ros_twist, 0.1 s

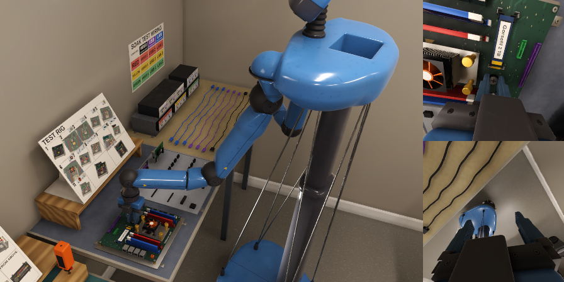R 359 -412 95, 0 0 -100, -29 -96 0, 94. L 448 523 34, 0 0 -100, 97 24 0, 19. Base. Camera -344 1247 1178, 42 -70 -58, -83 -55 5

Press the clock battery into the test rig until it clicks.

right_twist: {linear: {x: 0.000, y: 0.000, z: 0.000}, angular: {x: 0.00, y: 0.00, z: 0.00}}
right_gripper: {position: 0.094}
left_twist: {linear: {x: 0.000, y: 0.000, z: 0.000}, angular: {x: 0.00, y: 0.00, z: 0.00}}
left_gripper: {position: 0.024}
cmd_vel: {linear: {x: 0.000, y: 0.000}, angular: {z: 0.00}}
